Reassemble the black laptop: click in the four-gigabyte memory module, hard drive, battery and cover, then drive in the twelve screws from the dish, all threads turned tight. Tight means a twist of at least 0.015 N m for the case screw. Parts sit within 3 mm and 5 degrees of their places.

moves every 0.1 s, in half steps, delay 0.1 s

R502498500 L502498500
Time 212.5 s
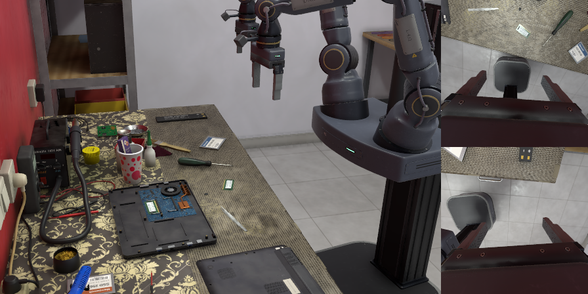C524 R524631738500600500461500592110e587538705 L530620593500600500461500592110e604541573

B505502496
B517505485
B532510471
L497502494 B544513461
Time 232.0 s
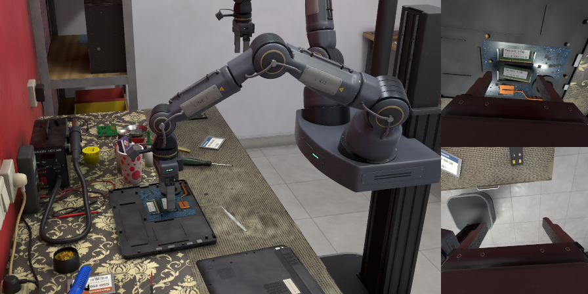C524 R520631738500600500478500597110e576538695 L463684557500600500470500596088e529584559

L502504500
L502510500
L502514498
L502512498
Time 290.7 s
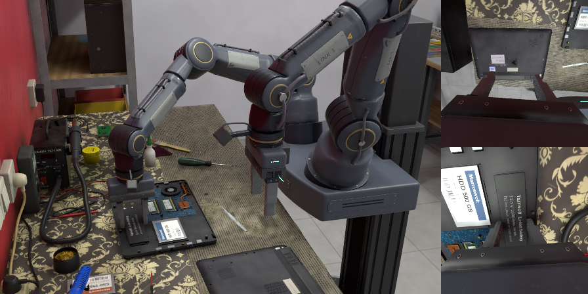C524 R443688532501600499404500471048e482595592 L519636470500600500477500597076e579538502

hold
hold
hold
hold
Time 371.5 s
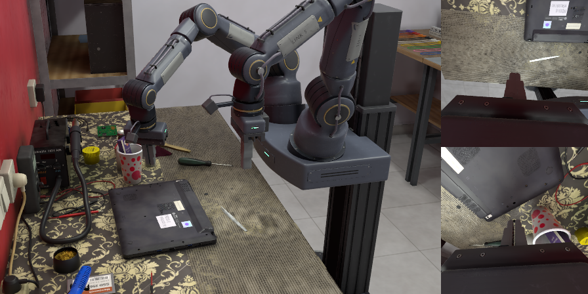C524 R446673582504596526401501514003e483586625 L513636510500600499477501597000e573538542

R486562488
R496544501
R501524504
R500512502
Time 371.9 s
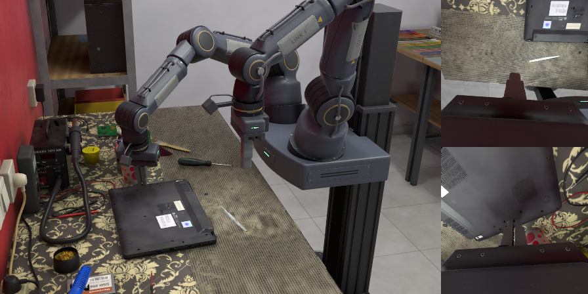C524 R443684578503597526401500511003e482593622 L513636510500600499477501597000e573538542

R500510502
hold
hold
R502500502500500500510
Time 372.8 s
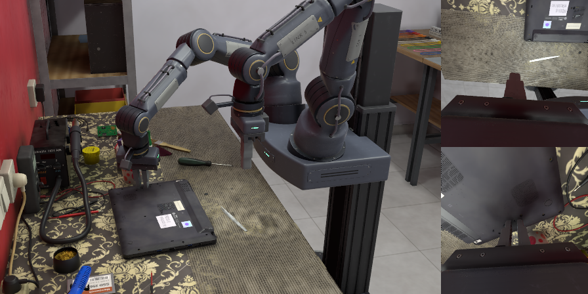C524 R443686578503597526401500511009e482594621 L513636510500600499477501597000e573538542

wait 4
R501498504
hold
hold
hold
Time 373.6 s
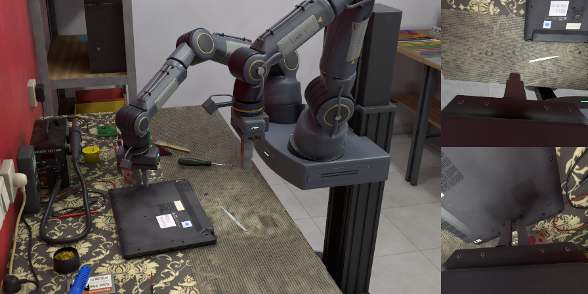C524 R443685579503597526401500511009e481594621 L513636510500600499477501597000e573538542

R500486502
R503470504
R507446515
R517428528500502500500
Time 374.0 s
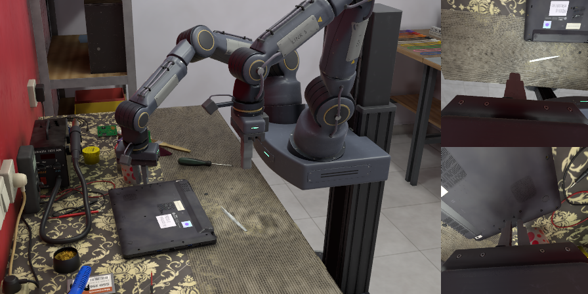C524 R444679580503597526401500512009e482589623 L513637510500600500477500597000e573538542

R541424538500506500500
R567432548502510500500
R578440556504514499500
R576446565504518497500
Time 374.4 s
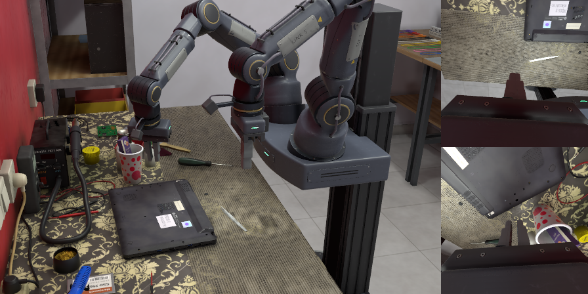C524 R456665589504596526402499518009e487570633 L513636510500600500477500597000e573538542

R550464583504526497500
R521486600504534497500
R496502612506538497500
R481510608506538497500
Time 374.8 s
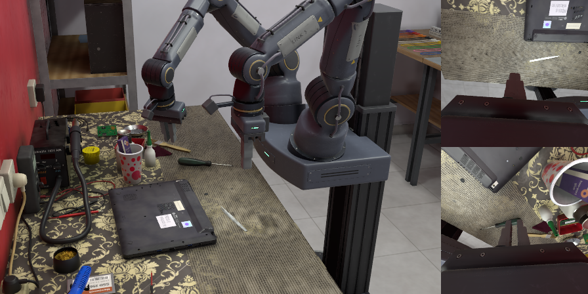C524 R461660609512596527409500540009e490559647 L513636511500600500477500597000e573538542

R475516604506538497500
R469520605506538497500
R465522605506538497500
R462522602504536497500
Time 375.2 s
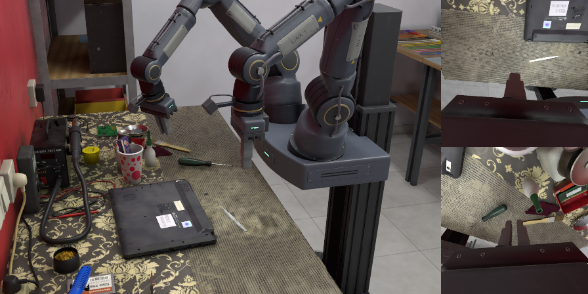C524 R456664629521594526421500562009e487559655 L513636510500600500477501597000e573538542

R460524600503536495500
R461526596503536495500
R459528594504536497500
R455528597504536497500
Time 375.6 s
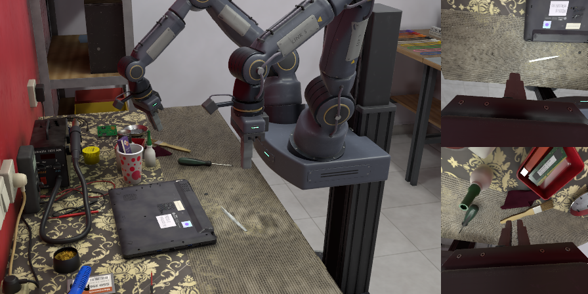C524 R446671653531593521444500583009e481565667 L513636511500600499477501597000e573538542

R455528593503534495500
R453530593503536495500
R450534589501534496500
R451536585502528498500
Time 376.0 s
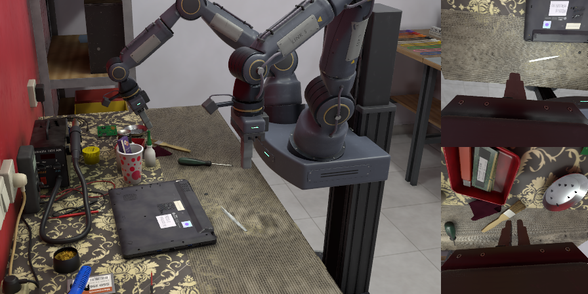C524 R435677672539591513468500595009e474576676 L513636511500600499477501597000e573538542

R464538575502518498500
R478534560500510500500
R492520536
hold
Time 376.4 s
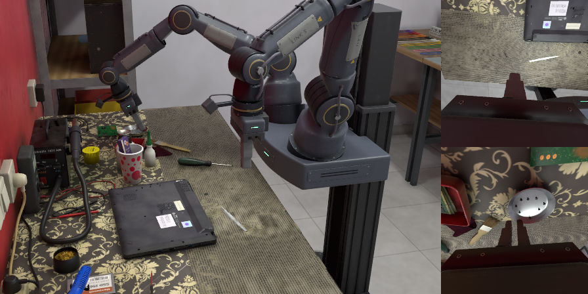C524 R430684685542591509477501597009e470586681 L513636511500600499477501597000e573538542

hold
hold
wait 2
R502500500
R502500498
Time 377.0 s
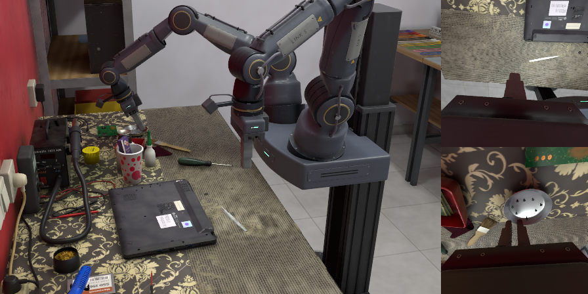C524 R430684685541591510477500597009e470586681 L513636511500600499477501597000e573538542

hold
hold
hold
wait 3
R503498516
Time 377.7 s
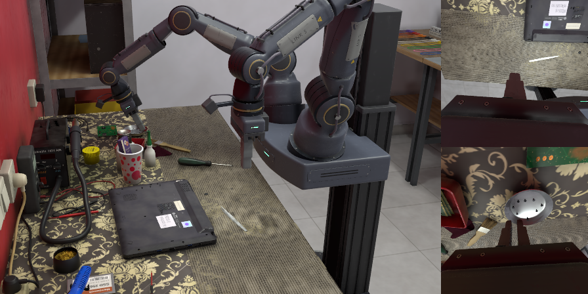C524 R430684685541591510477500597009e470586681 L513636511500600499477501597000e573538542

R505498532
R507498539
R505498532
R503500518
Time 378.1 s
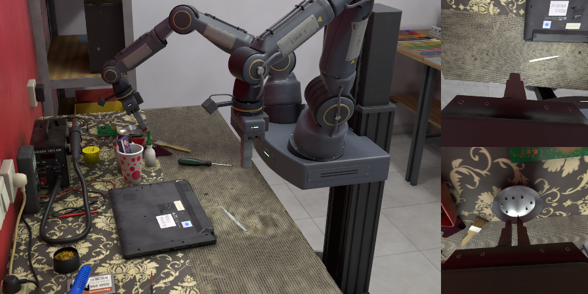C524 R430684692541591510477500597009e470586684 L513636511500600499477501597000e573538542

R503504508
R502508502
R502508500
R502506500
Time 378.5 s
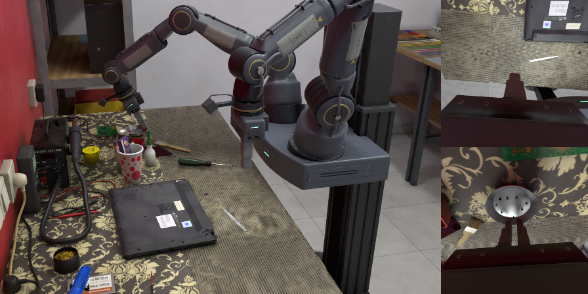C524 R431686693541591510477500597009e470587685 L513636511500600499477501597000e573538542

hold
R502500500
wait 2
R500500500500500500490
hold
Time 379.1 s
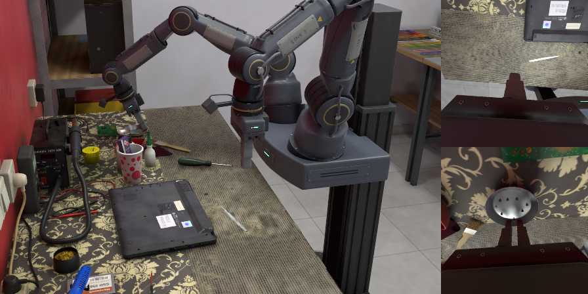C524 R431686693541591510477500597009e470587685 L513636511500600499477501597000e573538542

R502498500
hold
hold
hold
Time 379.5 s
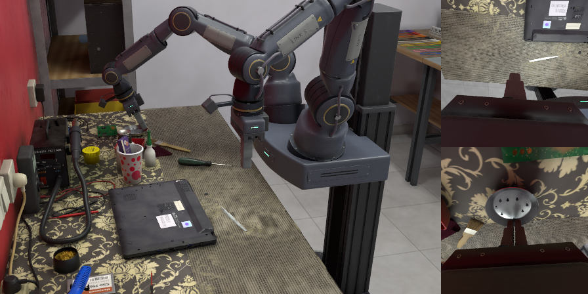C524 R430686692541591510477500597003e470587685 L513636511500600499477501597000e573538542

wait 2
R502488502
R503476495
R513466467500496500500
R524464437500490500500
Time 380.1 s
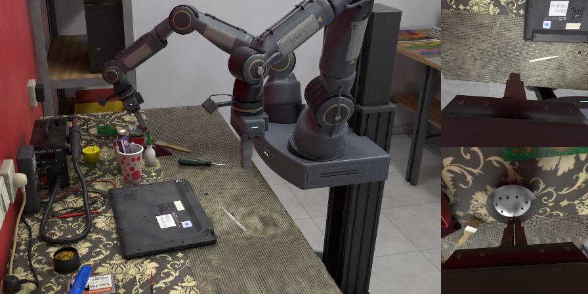C524 R431683692541591510477500597003e471583684 L513636511500600499477501597000e573538542

R535464415500484500500e519452466
R537466407500482500500e518456463
R541464404500480500500e519458458
R541464406500480500500
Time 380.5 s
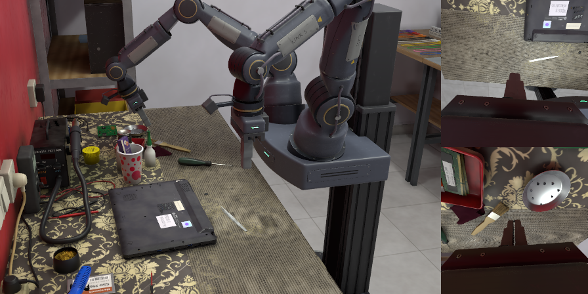C524 R438676673539591515465500594003e476573675 L513636511500600499477501597000e573538542

R541464406500480498500
R540464408500480498500
R541466406500480500500
R541466404500480500500
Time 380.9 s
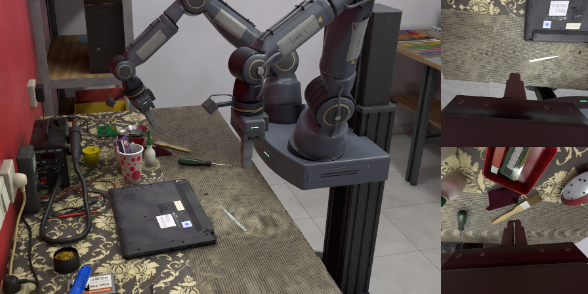C524 R446668652537591521451500587003e481565666 L513636511500600499477501597000e573538542

R541468402500480500500
R538470400500480500500
R536476399500480500500
R532480399500480498500
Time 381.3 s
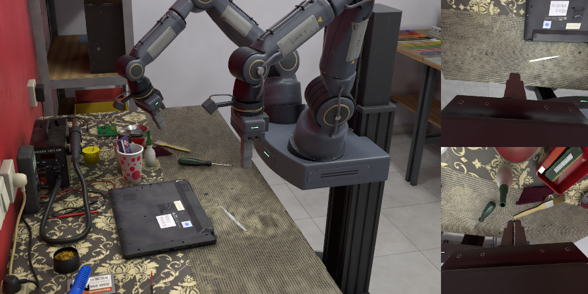C524 R454662631533591527438499579003e484563654 L513636511500600499477501597000e573538542

R530488400498480498500
R527496396498478500500
R521506397500478500500
R515516396500480500500
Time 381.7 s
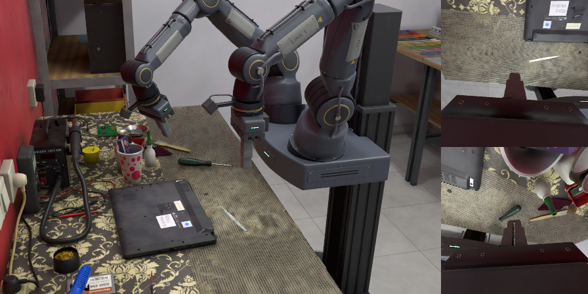C524 R460660608529590531426500568003e486567639 L513636511500600499477501597000e573538542

R510526399498480500500
R506538402498482500500
R500556413498484500500
R496570430500486502500
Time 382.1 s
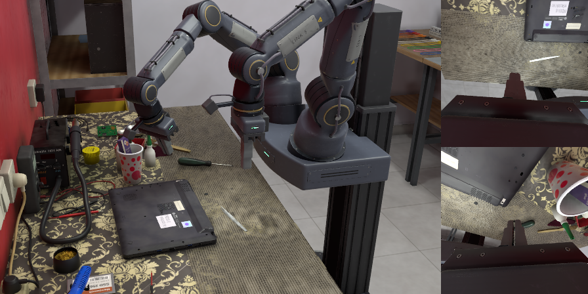C524 R462667586525590535418500557003e486582622 L513636510500600499477501597000e573538542

R495574460
R498568488498498500500
R498548502
R499524504
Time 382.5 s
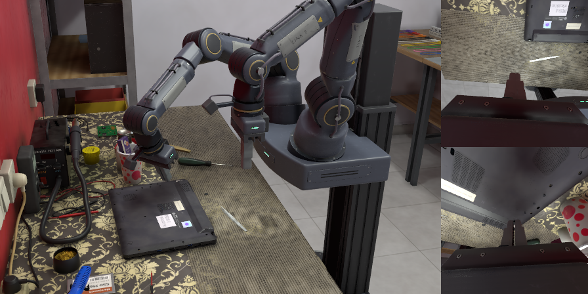C524 R461682578523590537415500552003e486594616 L513636510500600499477501597000e573538542

R500512502
R502508502
R500504502
hold
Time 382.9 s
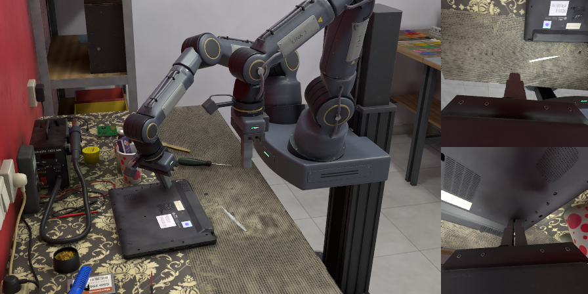C524 R461685578523590536415500552003e486596615 L513636510500600500477501597000e573538542

hold
hold
R503502504
hold
hold
